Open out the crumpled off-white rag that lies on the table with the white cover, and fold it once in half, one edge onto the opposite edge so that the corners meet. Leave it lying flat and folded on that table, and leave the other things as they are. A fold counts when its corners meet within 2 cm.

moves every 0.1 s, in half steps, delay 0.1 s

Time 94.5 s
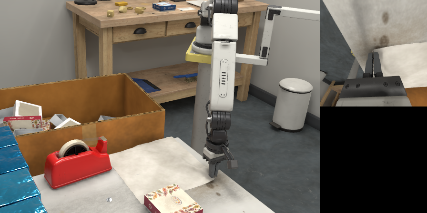C526 R551688506500600500413500451002

hold
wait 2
R500500500
R500500500500500500526
hold
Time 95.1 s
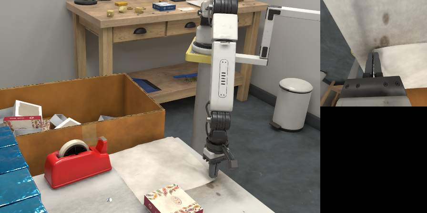C526 R551688506500600500413500451002

hold
hold
R500494500
R497474499
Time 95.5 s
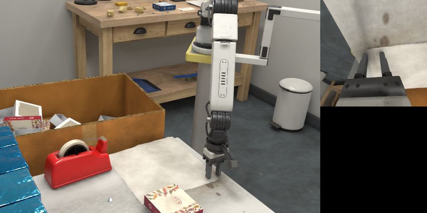C526 R551688506500600500413500451028

R483456499
R448450499
R413456499
R384474498500498500500
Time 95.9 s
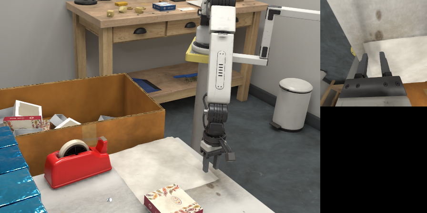C526 R546680506500600500413500451028

R371490499500496500503
R366496500
R367496497
R367496497500498500500
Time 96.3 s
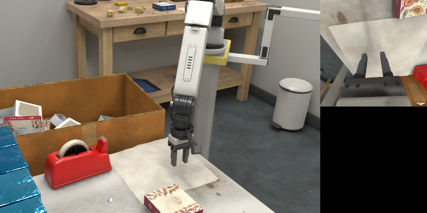C526 R520677505501600500413500450031

R370500498
R375508499500498500500
R390518499
R419528498
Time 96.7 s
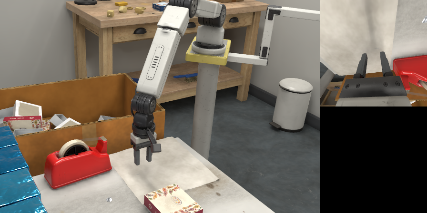C526 R492677505501600500414501449031

R450530498501500502500
R477520500
R493506500
hold
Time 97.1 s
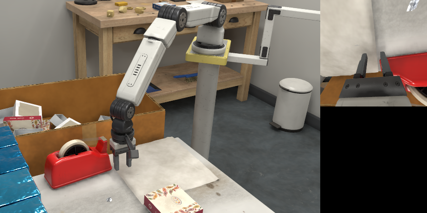C526 R480682505501600501414501449031

hold
hold
hold
R503500498
hold
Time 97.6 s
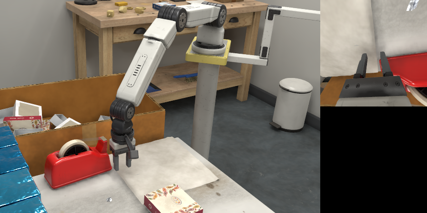C526 R480682504500600500414501449031

hold
hold
R500522500500510500500
R500540500500518500500
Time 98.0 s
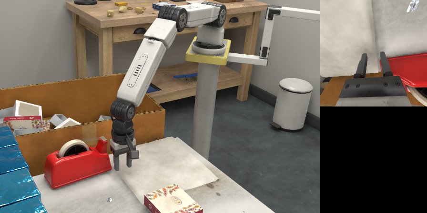C526 R480682504500600500414500449031

R500538500
R500524500500504500500
R500516500
R500512500500500500493
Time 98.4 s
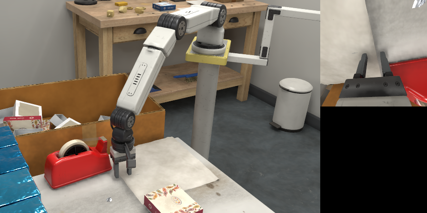C526 R480689504501600501410501456031

R504508502
R508508505500500500488
R513508506
R513508506502500499492
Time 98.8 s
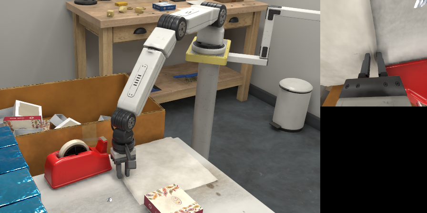C526 R480690504500600500410500456015

R511508507
R511508507501500497495
R514508508
R514508508
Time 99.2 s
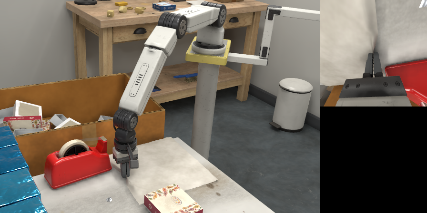C526 R482690505501600500410500456002

hold
hold
hold
R513492511
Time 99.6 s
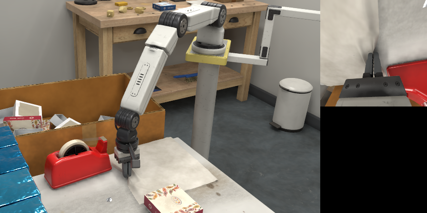C526 R483690505501600500410500456002

R525474518
R536450520499498503500
R547440527
R559442535
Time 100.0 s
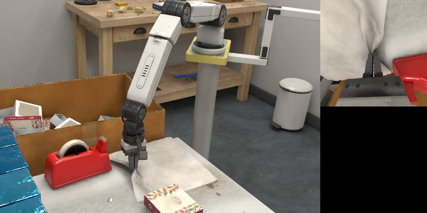C526 R489683509500600500411500455002

R566452539500498500500
R574466544
R578480546502498499500
R579498545502496499500
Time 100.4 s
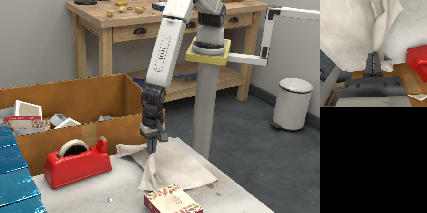C526 R504674518500600500411499454002

R578512546
R578524546500498500500
R574532544500498500500
R569542540
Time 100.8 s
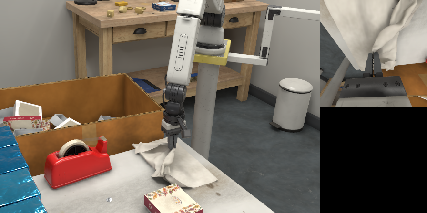C526 R520677528500600500412500453002

R562548537500498500500
R548542529
R533532520
R516518511
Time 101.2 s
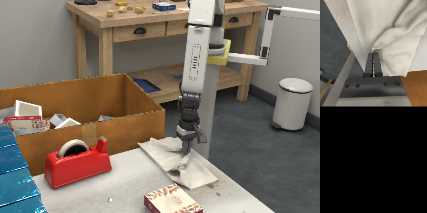C526 R532686535499600500412499452002

hold
hold
R499500498
hold
hold
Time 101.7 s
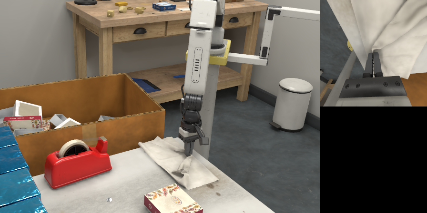C526 R533688536500600500412500452002

hold
R500500500500500500524
hold
hold
hold
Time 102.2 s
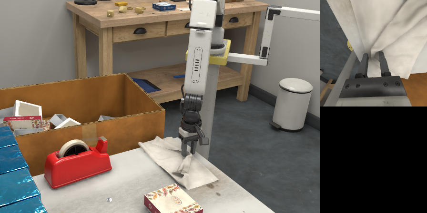C526 R533688536500600500412500452026

R500494500
R499476498
R494458494500504500500
R485450483500514500500
